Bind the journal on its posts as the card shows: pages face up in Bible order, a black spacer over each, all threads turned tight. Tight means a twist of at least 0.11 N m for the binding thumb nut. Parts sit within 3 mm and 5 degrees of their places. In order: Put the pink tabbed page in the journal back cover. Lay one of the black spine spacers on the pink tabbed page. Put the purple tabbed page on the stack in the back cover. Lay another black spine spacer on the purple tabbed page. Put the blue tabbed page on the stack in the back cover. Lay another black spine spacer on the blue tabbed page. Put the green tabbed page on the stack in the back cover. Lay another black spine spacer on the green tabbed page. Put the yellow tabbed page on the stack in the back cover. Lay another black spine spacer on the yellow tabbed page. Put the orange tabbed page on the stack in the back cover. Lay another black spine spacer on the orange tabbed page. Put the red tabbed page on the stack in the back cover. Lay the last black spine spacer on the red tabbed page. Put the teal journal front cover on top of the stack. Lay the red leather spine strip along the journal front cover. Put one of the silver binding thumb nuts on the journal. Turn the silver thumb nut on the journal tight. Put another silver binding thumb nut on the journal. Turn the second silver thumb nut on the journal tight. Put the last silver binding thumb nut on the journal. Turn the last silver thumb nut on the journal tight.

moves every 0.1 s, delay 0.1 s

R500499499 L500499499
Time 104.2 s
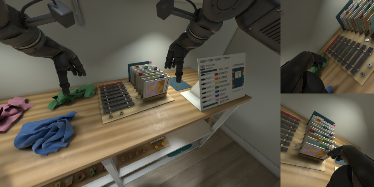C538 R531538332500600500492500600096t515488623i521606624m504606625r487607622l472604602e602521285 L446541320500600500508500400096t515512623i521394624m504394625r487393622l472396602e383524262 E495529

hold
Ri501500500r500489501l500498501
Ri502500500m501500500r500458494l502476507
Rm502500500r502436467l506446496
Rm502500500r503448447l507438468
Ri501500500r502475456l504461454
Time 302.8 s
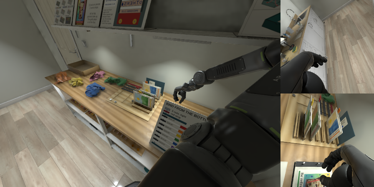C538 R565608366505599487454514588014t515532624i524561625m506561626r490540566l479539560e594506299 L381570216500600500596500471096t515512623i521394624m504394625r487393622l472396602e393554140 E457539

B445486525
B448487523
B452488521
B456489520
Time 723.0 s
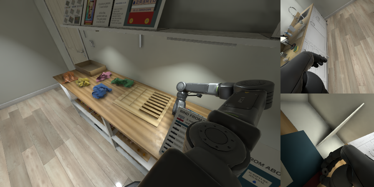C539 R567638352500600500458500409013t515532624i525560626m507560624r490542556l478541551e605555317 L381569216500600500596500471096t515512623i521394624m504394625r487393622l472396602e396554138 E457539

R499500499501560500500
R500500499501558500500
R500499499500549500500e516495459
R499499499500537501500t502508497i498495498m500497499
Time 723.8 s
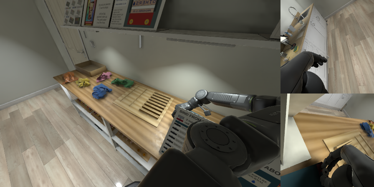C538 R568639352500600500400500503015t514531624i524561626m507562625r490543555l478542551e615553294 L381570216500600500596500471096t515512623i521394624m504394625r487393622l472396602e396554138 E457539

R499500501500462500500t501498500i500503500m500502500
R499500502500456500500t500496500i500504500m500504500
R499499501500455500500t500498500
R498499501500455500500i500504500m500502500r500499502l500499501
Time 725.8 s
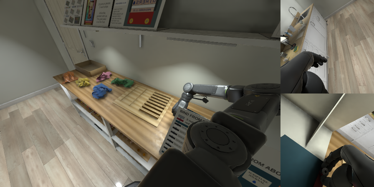C538 R568639352500600500425500433013t514533624i524561626m506561624r490540561l479540555e609555310 L381569216500600500596500471096t515512623i521394624m504394625r487393622l472396602e396554137 E457539

R499499498500550500500t503512497i499493498r500501497l500501498
R499499498501538501500t503508498i499494499r500500498
R499499499501523501500t501503499i500498499m500499499r500500501l500500501
R499499499500508500500t500499500i500501500m500501500
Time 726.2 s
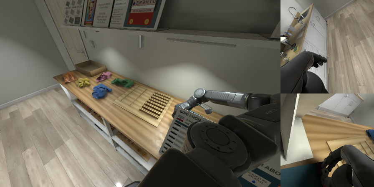C538 R568639352500600500400500497013t513533624i524561626m506561625r491541558l479540553e615553295 L381569216500600500596500471096t515512623i521394624m504394625r487393622l472396602e396554138 E457539

R498499500500489500500t500499500i500502500m500502500
R498499501500474500500t501498500i500502500m500502500
R499499501500462500500t501498500i500503500m500503500
R499500501500457499500t500497500i500503500
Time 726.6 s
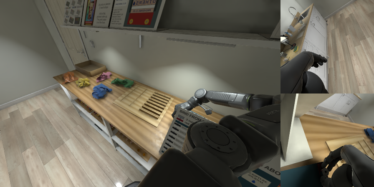C538 R568639352500600500401500489017t513531624i524563626m506563625r491540560l479540554e615553297 L381569216500600500596500471096t515512623i521394624m504394625r487393622l472396602e396554138 E457539

R498500501500455499500t500497500i500503500r500500501l500500501
R498499501500454500500t501498500m500502500r500500503l500500502
R498499501500454500500i499501500l500500503
R499499501500454499500t501499500r499501503l500500502
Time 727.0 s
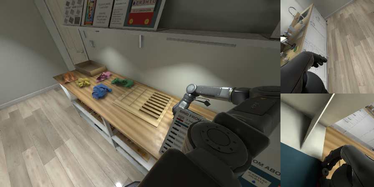C538 R568639352500600500426500433023t514528624i524566626m506565625r491540561l478540555e609555310 L381569216500600500596500471096t515512623i521394624m504394625r487393622l472396602e396554138 E457539

R498499501499454499500r500500502l500500502
R498499501499456499500t501503500i500496500m500498500r500500503l501499503
R498500500500460499500t500504500i500494500m500496500
R498500500500467500500t500504500
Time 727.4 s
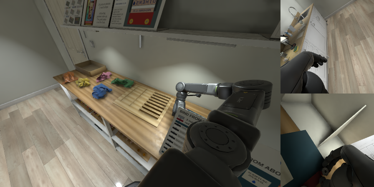C538 R567639352500600500480500402024t515528624i523566626m506566625r490540564l478539558e602556320 L381569216500600500596500471096t515512623i521394624m504394625r487393622l472396602e397554137 E457539

R498499500500481500500t500504500i500495499m500496500
R499499501500496500500t500503500i500499499m500496500
R499499501500512499500t500504500m500496500
R500500501500527499500t500503499i499496499m500500499l500500499
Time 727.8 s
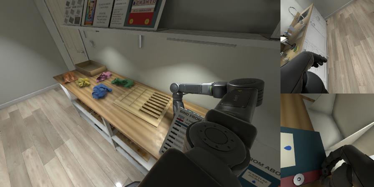C538 R567639352500600500509500400015t515532624i524563626m506561625r490540566l479539560e601556323 L381569216500600500596500471096t515512623i521394624m504394625r487393622l472396602e397554137 E457539

R500500501500542500500t501507498i499493499m500498499r500500497l500500498e512500484 Le500499500
R500500500500553500500t502508497m500497498l501500497
R500499500500559500500t503509497m500496498
R500499499500561500500t503510497i499493498m500496498r500500497l501500497e523498462
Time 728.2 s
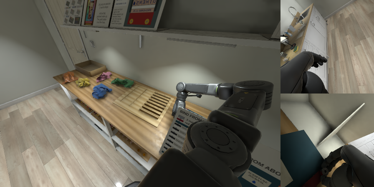C538 R567639352500600500459500409014t514533624i524561626m506561625r491540564l479539558e605556317 L381569216500600500596500471096t515512623i521394624m504394625r487393622l472396602e397554137 E457539

R500499499500561501500t503511497
R500499499500560501500t504512497i499492498m500495499r499500497l500500497
R500499499500550500500r499500497
R499499498501538500500l500500498
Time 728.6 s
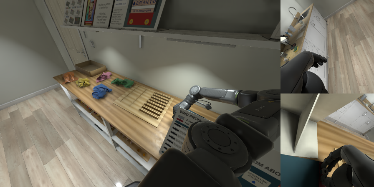C538 R568639352500600500405500469013t514533624i524561626m506561624r491540561l479539555e613555301 L381570216500600500596500471096t515512623i521394624m504394625r487393622l472396602e397554137 E457539

R499499498501522500500i498492497r500501497l500501498
hold
hold
Rt504510497i498494498m499496498r500501499l500501499
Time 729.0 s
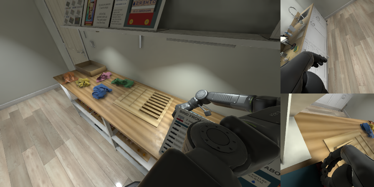C538 R568639352500600500400500504013t514533624i524560626m506560625r490541557l479540552e616553293 L381570216500600500596500471096t515512623i521394624m504394625r487393622l472396602e397554138 E457539

R499499500t504508498i499495499m500497499
R499499500500501500500t502504499i499497499m500499499
R499499500500502500500t499500500i500499500m501500500r500499500l500499501
R499500500500495500500t499499500i500501500m500501500
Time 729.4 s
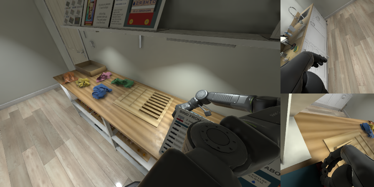C538 R568639352500600500400500504013t514532624i524561626m506560625r490541557l478541551e616553293 L381570216500600500596500471096t515512623i521394624m504394625r487393622l472396602e397554137 E457539

R499500500500481500500t500499500m500502500
R499500500500467500500t500498500i500502500m500502500
R499500501500459500500t500497500i500503500m500503500
R499499501499455499500t501496500i500505499m500504500r500500502l501500502
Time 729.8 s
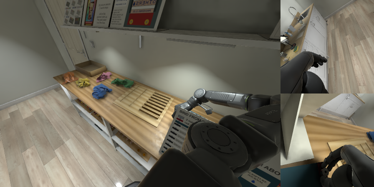C538 R568639352500600500402500482017t514531624i524563626m506563625r490540557l478540552e614554298 L381570216500600500596500471096t515512623i521394624m504394625r487393622l472396602e397554138 E457539

R498499501499454499500i500505499r500501505l501500503
R498500501500454499500r500500505
R499500501500454500500i500501500
R499499500500454500500i500499500r500500502l500500502
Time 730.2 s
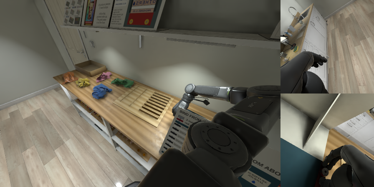C538 R568639352500600500432500427025t514527624i524568625m506566625r490541561l479540555e608556311 L381570216500600500596500471096t515512623i521394624m504394625r487393622l472396602e397554137 E457539

R499499500500455499500r500500502
R498499500500458499500t500505500i500496500m500495500r500500504l500500504
R498500500499462499500i500491500
R498499500499473499500i500496500m500495500
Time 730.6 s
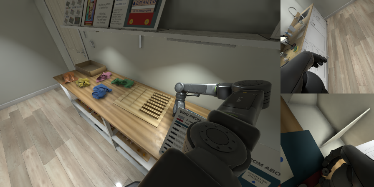C538 R568639352500600501488501401024t515527624i524567625m506566625r490540564l479539557e602556320 L381570216500600500596500471096t515512623i521394624m504394625r487393622l472396602e397554137 E457539

Rt500504500i500496500m500495500
R499499501500505500500t500501500i499499500m500499500
R499500501500520500500t501505498i499496499m500498499r500500499l500500499
R500500500500535500500t501509497i499495498m500497498r500500497l500500497e510500488
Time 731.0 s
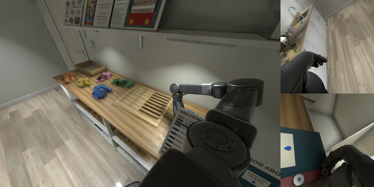C538 R567639352500600500508500400015t515531625i524562626m507561626r490540566l479540560e601557322 L381570216500600500596500471096t515512623i521394624m504394625r487393622l472396602e397554137 E457539

R500500500500548500500t502511497i499494498m499495498l501500497
R500499500500557500500t502511497m499495498r500500497e521499471
R500499500500560500500t503511497r500500497l501501498
R500499499500561500500t503512497i499493499m500495498l500500498
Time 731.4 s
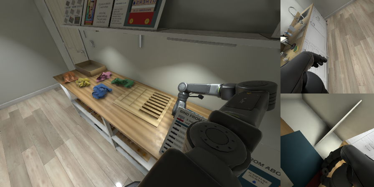C538 R568639352500600500450500413013t514533624i524561625m506560625r491540563l479540557e606556315 L381569216500600500596500471096t515512623i521394624m504394625r487393622l472396602e397554137 E457539

R500499499500561500500i499493498r500500497l500500498
R499499499500555500500r500500497l500500498e519495454
R499499499501545500500
R499499499501530501500t502506498i499497499m500497499r500500499
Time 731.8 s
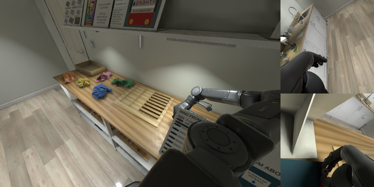C538 R568639352501600499403500477013t514533624i524561625m506560625r491540560l479540554e614554299 L381570216500600500596500471096t515512623i521394624m504394625r487393622l472396602e397554137 E457539

R499499499500516501500t501500500i500500501m499500500r500500502l500500501
R499499500500499500500t500499500i500501500m500501500r500500502
R499499500500482500500t500499500i500502500m500502500
R499500501500468500500t500498500i500502500m500502500
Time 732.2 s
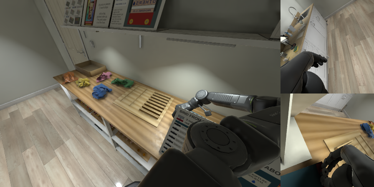C538 R568639352500600500400500502015t513531624i524562626m506561625r491540560l479540554e615553293 L381569216500600500596500471096t515512623i521394624m504394625r487393622l472396602e396554138 E457539

R498500501500459500500t500497500i500503500m500503500
R498500501500455500500t500496500i500504500m500504500
R499500501500455500500
R499499501500455499500i500503500
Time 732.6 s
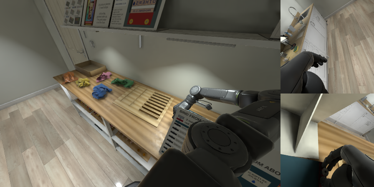C538 R567639352499600500413500451021t513529624i524565626m506564625r491540561l479540555e611555305 L381569216500600500596500471096t515512623i521394624m504394625r487393622l472396602e396554138 E457539

R499499501500455499500
R498500501500454499500
R498500501499454499500t501500500r500500502l500499502
R498499501500457499500t502506500i500494500m501495500r499500505l500499505
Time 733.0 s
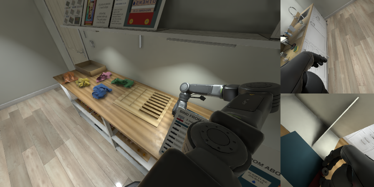C538 R568639352500600501458500409025t513527624i524568626m506566625r491540561l479540555e605556316 L381569216500600500596500471096t515512623i521394624m504394625r487393622l472396602e397554137 E457539

R499499500500463499500t502505500
R499499500500474500500t501505500i500494500m500495500
Rt500504500m500499500
R499500500500505500500t500502500m500499500
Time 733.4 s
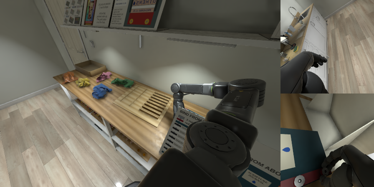C538 R568639352500600500511500401016t515532624i524563626m506562626r490540566l478539559e601557322 L381569216500600500596500471096t515512623i521394624m504394625r487393622l472396602e397554137 E457539

R499500501500519499500t500504499i499496499m500497499
R499500501500534500500t501508497i499493498m500495498r500500497l501500497
R499500500500548500500t502512496i499492497m499493497e515500480
R500499500500557500500
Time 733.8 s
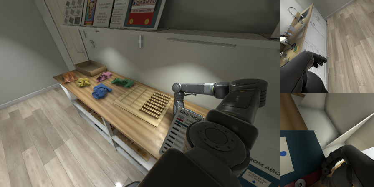C538 R567639352500600500487500401014t514533624i524562626m507561625r490540565l479539559e602556320 L381569216500600500596500471096t515512623i521394624m504394625r487393622l472396602e397554137 E457539

R500499500500560500500t502512497i498492498r500500497l501501497
R499499500500560501500t505512497m500494498e523498459
R498499500500561501500i497495499r500500497
R498499500500555501500m500490496r500501497l500500498
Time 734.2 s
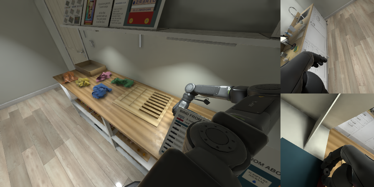C538 R568639351501600500419501441011t514534624i524557625m505563626r490540561l479540555e610555307 L381569216500600500596500471096t515512623i521394624m504394625r487393622l472396602e396554138 E457539

R499499500500544500500
R500499500501529500500t500506498i500498499m500495498r500500499
R500500500501515500500t499500500i500499500m501500500r500499502l500500501
R500500501500498500500t499499500i500501500m500501500
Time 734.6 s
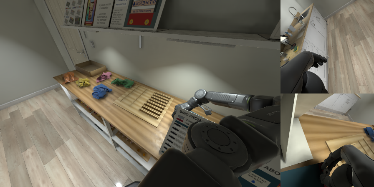C538 R567639352500600500400500500011t517534624i523559625m505562626r490541559l479540553e615553294 L381570216500600500596500471096t515512623i521394624m504394625r487393622l472396602e397554138 E457539

R500500501500481500500t500498500m500502500
R499500501500468500500t500498500i500502500m500502500
R499500501500459500500t500497500i500503500m500503500
R499500501500455499500t499494500i500507500m500505500r500500502l501500502
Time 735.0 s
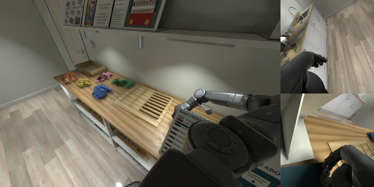C538 R568640352500600500402500481015t516532624i524560625m506565626r490540561l478540554e614555298 L381570216500600500596500471096t515512623i521394624m504394625r487393622l472396602e396554138 E457539

R499500501500454499500m501504500l501499503
R498499501499454499500t499497500i500506500m501504500r500500502
R498499501499455499500i500504500r500500502l500499502
R498500501500455500500i500501500m500501500r500500502l500500502
